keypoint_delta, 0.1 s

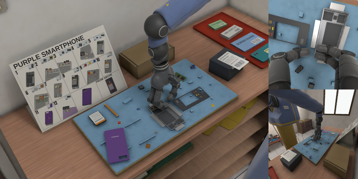R 57 1004 982, 9 99 -9, -74 0 -68, 17, tips 0 -21 159, 15 18 160, -15 19 160. Camera 1034, -5 68 73, 100 8 0

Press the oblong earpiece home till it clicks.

R499513499504500502498500496t500500500i500500499m500501501
